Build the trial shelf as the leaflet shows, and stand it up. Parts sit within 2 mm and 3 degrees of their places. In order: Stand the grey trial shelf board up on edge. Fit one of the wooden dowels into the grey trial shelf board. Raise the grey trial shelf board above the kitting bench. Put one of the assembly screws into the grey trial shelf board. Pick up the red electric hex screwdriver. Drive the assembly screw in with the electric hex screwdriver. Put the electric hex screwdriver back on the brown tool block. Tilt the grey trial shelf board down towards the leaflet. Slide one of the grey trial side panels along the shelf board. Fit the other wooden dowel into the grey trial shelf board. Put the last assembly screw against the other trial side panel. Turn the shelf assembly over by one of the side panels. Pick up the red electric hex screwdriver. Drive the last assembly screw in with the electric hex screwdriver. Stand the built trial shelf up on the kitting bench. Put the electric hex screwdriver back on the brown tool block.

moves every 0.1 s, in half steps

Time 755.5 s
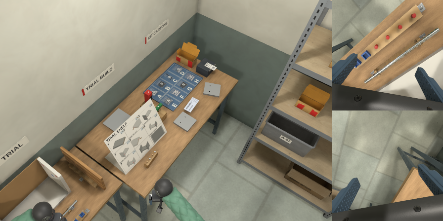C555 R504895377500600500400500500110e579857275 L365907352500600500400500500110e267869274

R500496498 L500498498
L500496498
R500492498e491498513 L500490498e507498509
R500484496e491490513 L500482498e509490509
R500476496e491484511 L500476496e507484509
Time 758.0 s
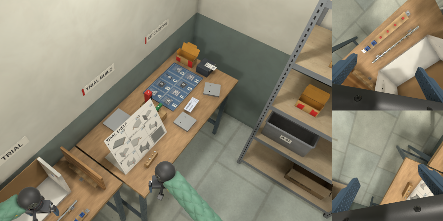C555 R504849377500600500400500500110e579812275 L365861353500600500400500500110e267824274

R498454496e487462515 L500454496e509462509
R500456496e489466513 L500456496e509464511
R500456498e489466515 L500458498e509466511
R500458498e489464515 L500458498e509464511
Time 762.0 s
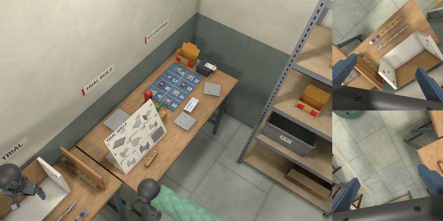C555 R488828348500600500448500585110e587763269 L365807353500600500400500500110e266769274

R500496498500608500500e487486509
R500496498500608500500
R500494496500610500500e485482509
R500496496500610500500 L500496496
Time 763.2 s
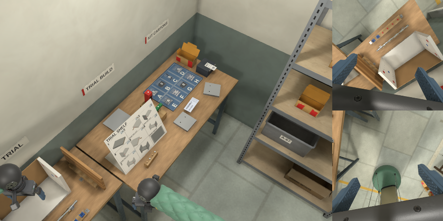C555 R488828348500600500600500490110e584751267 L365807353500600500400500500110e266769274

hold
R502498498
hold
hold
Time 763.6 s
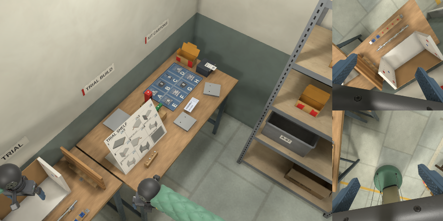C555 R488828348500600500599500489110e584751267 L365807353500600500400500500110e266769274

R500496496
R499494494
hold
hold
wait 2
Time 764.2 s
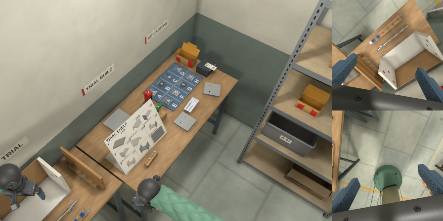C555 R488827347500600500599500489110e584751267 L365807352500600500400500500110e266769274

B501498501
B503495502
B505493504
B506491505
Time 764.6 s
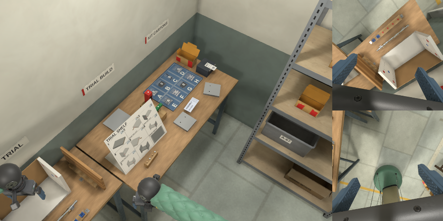C555 R488827349500600500599500490110e585751269 L365807353500600500400500499110e267769274

B507488505
B509486506
B510484508
B511482509
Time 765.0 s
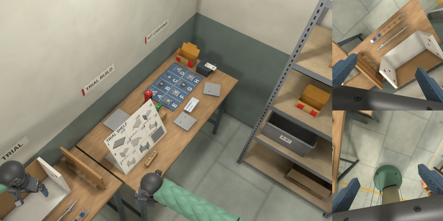C555 R491828354500600500600500491110e589751276 L367807356500600500400500497110e271769275

B513479510
B515477512
B516475513
B517473513
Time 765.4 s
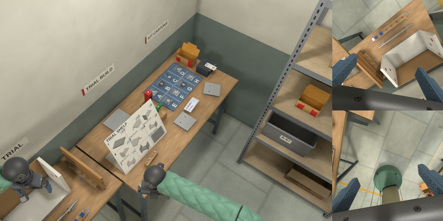C555 R494827362500600500600500495110e595751288 L370807360500600500400500494110e277769275

B519471514
B520469515
B521467516
B522465517
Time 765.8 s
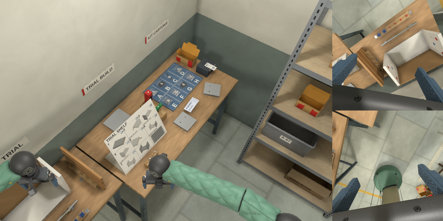C555 R498827374500600500600500499110e603751304 L375807366500600500401500489110e286769277

B523464518
B524462519
B525461519
B527458520
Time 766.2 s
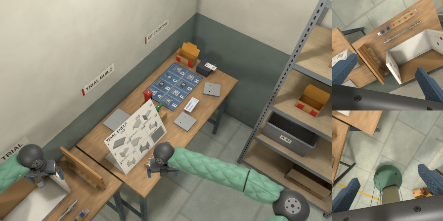C555 R503827388500600500600500505110e611751324 L380807373500600500401500483110e296769280

B527458521
B529456522
B530454523
B530454523
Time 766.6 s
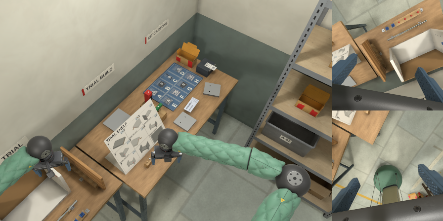C555 R507827406500600500599500512110e619751349 L386807383500600500403500477110e308769284

B531453523
B531452523
B532451524
B533449526
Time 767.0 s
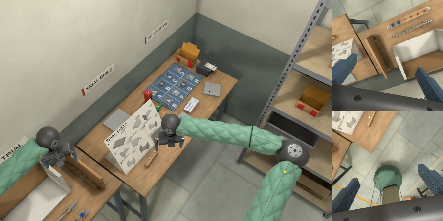C555 R511827425500600500598500519110e627751377 L391807393500600500405500470110e321769289

B532451525
B533449525
B534448526
B533449525
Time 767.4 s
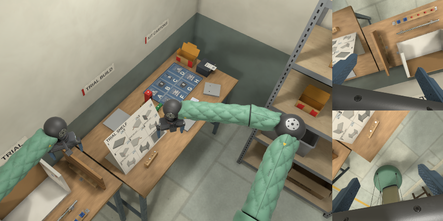C555 R513828446500600500596500526110e632751406 L396807405500600500407500463110e334769295

B534447526
B534448526
B534448526
B534447526
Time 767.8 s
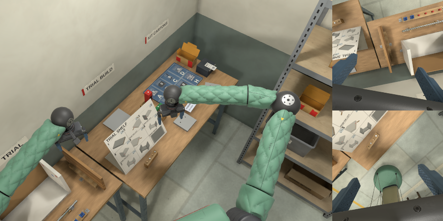C555 R513827467500600500594500534110e635751437 L400807417500600500410500456110e346769303

B534448526
B534448526
L502498500 B533450525
B533450524
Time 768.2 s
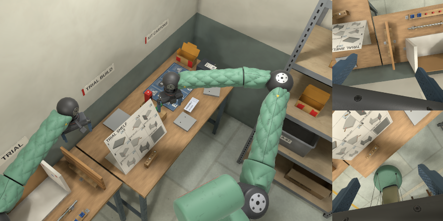C555 R512828488500600499591500541110e636751467 L403807429500600500414500449110e358769312

B532450524
B532451524
B531453524
B530453524
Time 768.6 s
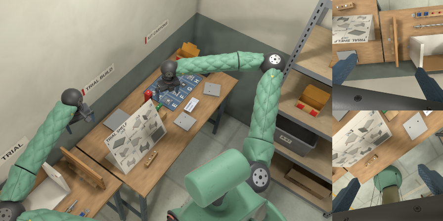C555 R509828508500600499588500548110e634751496 L405807442500600500418500443110e369769320

B530453524
B530454523
B529455522
B528456521
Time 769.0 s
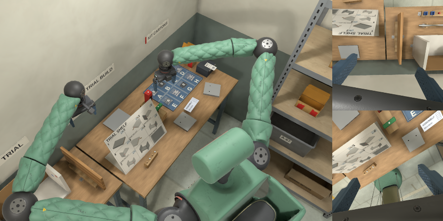C555 R505827526500600500584500554110e631751523 L406807452500600500422500437110e379769329

B527459520
B527459520
B525461520
B523464518
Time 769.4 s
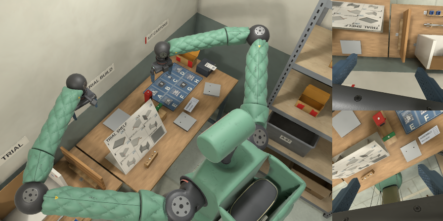C555 R501828542500600499581500559110e627751547 L406807463500600500426500432110e386769338

B522465517
B521467516
B521468516
B519470515
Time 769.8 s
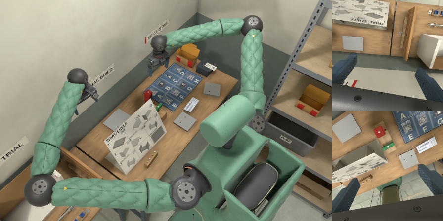C555 R497827554500600500578500563110e622751566 L406807470500600500430500429110e392769345

B517473514
B516475512
B515477511
B514478511
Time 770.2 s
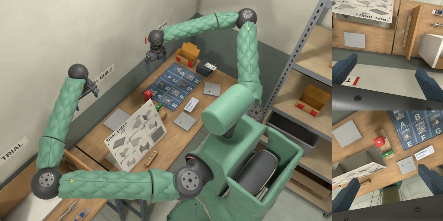C555 R493828564500600499575500566110e618751580 L406807477500600500433500426110e397769351

B512481509
B510484508
B509485507
B508487506
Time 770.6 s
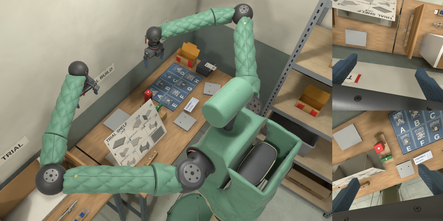C555 R490828571500600499574500568110e615751590 L405807481500600500434500424110e400769355

B507490505
B505493504
B503495503
B502497502
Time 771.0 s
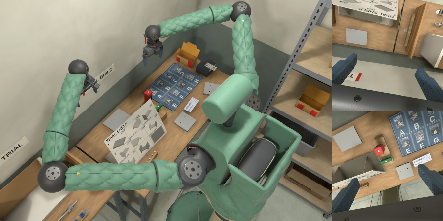C555 R489828574500600499573500569110e613751595 L405807483500600500435500424110e401769357

hold
hold
hold
hold
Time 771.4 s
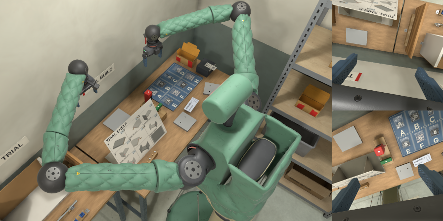C555 R488827574500600500573500569110e613751595 L405807483500600500436500424110e401769357

hold
hold
R502494498 L502494498
R504482498e482488502 L504482498e497490514
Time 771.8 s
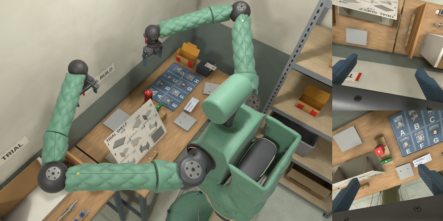C555 R488827574500600500573500569110e612751595 L404807483500600500436500424110e401769357

R504464498e482472502 L504464498e497472514
R502450498e482460502 L504450498e497460516
R504444498e482460502 L504444496e497460516
R502446498e482460502 L502448498e497460516
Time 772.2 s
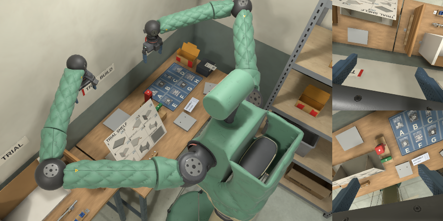C555 R488818574500600500573500569110e613743595 L405798483500600500436500424110e401761357

R502454498e480462502 L502454500e497462516
R502462498e480464502 L502460500e495464516
R502470498e480466504 L502470500e495468514
Re480482504 L502484498e495482514
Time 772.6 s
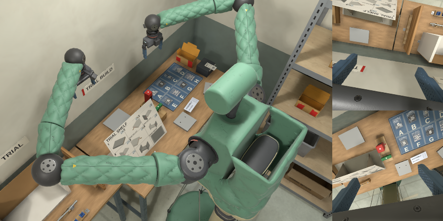C555 R488810574500600500573500569110e613734595 L405790483500600500436500424110e401752357

R502496498
hold
hold
hold
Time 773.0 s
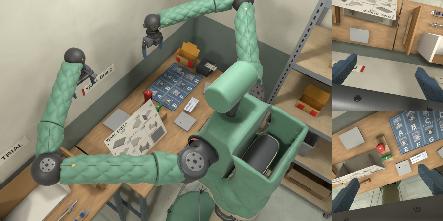C555 R488810574500600500573500569110e612733595 L405790483500600500436500424110e401751357

R486538497496514502500 L504536522504500498500
R470580497492528505496 L506578544506498495494
R462600497490532505500e441540511 L503600554506498495500e484546550
R460598498490532505492e441536509 L501598550508498495489e488542543
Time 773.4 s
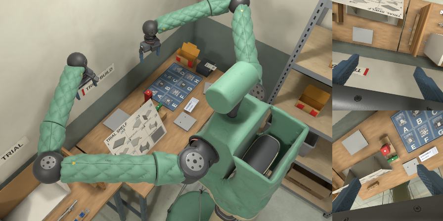C555 R483824573497600495583505556106e606739597 L405803490503600503436504423104e399758362

R461598496492534505500 L506600542508500495500e489546537
R465596491490534505495 L509600535508500495491
R467592489490534505500 L509598531508498495500
R467592491490534503495 L509598531508498495491
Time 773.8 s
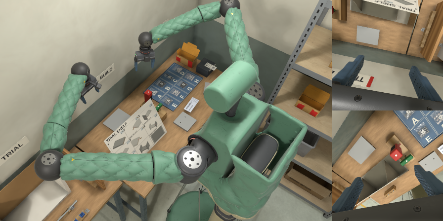C555 R474846573493599489594511533097e597748599 L406826500506599508437510423086e397767368

R465596493490532503500e432556504 L509602531508498495500e494556541
R461594496490530503495e434556502 L505600532508498495491e496554539
R461596496488532503500e436564502 L505602530508498495500e499558538
R463596495488532501496e438566500 L505602528508498495491e497562536
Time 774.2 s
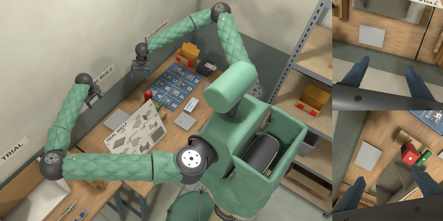C555 R465867572488598483599513508087e586758600 L407849507510599513439516423068e396778373

R463596493488532501500e436570498 L509602527508500495500e497566538
R463596493488532501495e437574494 L508602525508500495491e503564538
R465594493488532499500e439576492 L508600525508498495500e504560542
R465594491486532499500e441580489 L508602525508498497491
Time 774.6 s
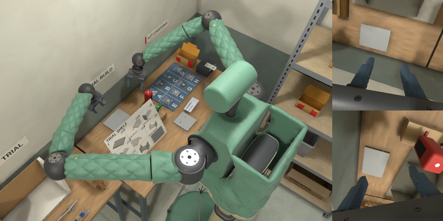C555 R457889571484596477598512483078e575771599 L408872513514597518440523423050e396791379

R465592493486532499500 L506600524508498497500
R465596493486532499500 L506602524508498495500
R463596491486532497500 L508604525508498495500
R463596489486530497497 L508604525508498495500
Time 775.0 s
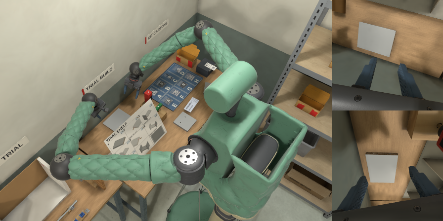C555 R449910569480593471591507459078e566787597 L409895519517596523442529424041e398804384

R465596487486530497500 L508604525508498495500e518570547
R468594485486530497497 L510602525508500495500
R474578480492520499500 L513600527508500495500
R484562479496508500500 L516600525508498495500
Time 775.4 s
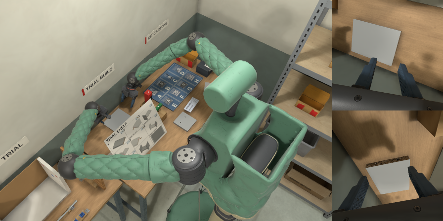C555 R441931566476591466581500442075e557804592 L411919525521594528444535425041e402818391

R491530487 L518582522
L516568521
L511534513
hold
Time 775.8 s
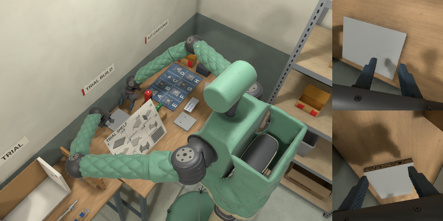C555 R440935565475590465581500441075e556808590 L414934529522593530445537425041e406828397

R502496498
hold
hold
L502498500
